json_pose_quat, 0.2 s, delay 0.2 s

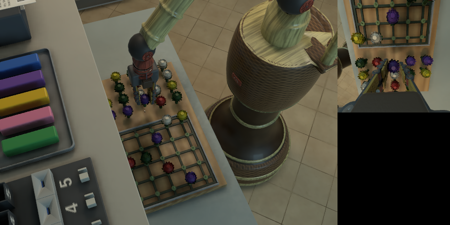R 613 -30 122, 0 0 -100, 98 -18 0, 33. Camera 941 636 1272, -28 -43 -86, -86 51 2
{"arm": {"position": [0.613, -0.030, 0.122], "rotation": [0.001, 0.769, 0.639, 0.002], "gripper": 0.033}}

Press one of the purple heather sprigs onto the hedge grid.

{"arm": {"position": [0.590, 0.037, 0.164], "rotation": [-0.001, 0.769, 0.639, -0.001], "gripper": 0.023}}
